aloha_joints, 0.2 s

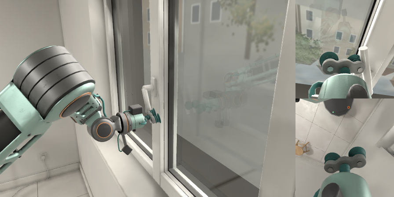R joints 170 -1 55 65 -24 -110 78, 320 27 1635, 0 1 -100, 0 100 1, 40. L joints 134 15 -86 119 -67 61 -14, 387 715 1392, 70 71 0, -71 70 4, 40. Torso joints 844. Camera 562 82 1651, -30 91 -29, 95 30 -2
[2.337, 0.261, -1.502, 2.084, -1.175, 1.062, -0.245, 1.00, 2.959, -0.016, 0.963, 1.133, -0.422, -1.916, 1.354, 1.00, 0.844]

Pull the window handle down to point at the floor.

[2.409, 0.398, -1.504, 2.031, -1.279, 1.033, -0.398, 1.00, 2.958, -0.016, 0.964, 1.132, -0.422, -1.916, 1.354, 1.00, 0.844]
